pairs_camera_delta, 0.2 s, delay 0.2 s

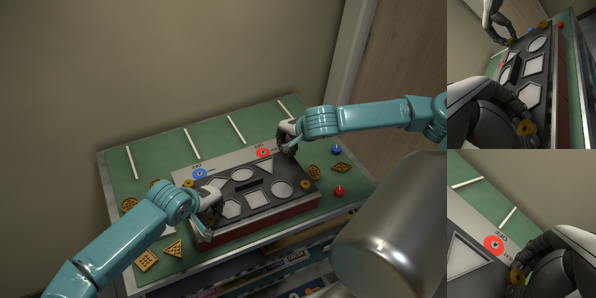R 179 4 1009, 4 68 74, -32 -69 65, 17, tips 14 30 124, 24 63 125, 6 63 125. L -33 170 864, 3 68 73, -49 65 -58, 17, tips 17 -30 124, 24 -63 125, 6 -63 125. Base. Camera 1683, -3 -68 -73

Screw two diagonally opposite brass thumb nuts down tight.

R: position x=+0 y=-1 z=+0 rotation rx=+1.4 ry=+31.3 rz=+33.6 grip=-15 thumb thumb_x=+3 thumb_y=+19 thumb_z=-7 index index_x=-2 index_y=-10 index_z=-3 middle middle_x=-1 middle_y=-8 middle_z=-4 | L: position x=+0 y=-1 z=+0 rotation rx=+1.6 ry=+31.1 rz=+33.6 grip=-15 thumb thumb_x=-1 thumb_y=-19 thumb_z=-7 index index_x=-2 index_y=+9 index_z=-3 middle middle_x=+0 middle_y=+10 middle_z=-4
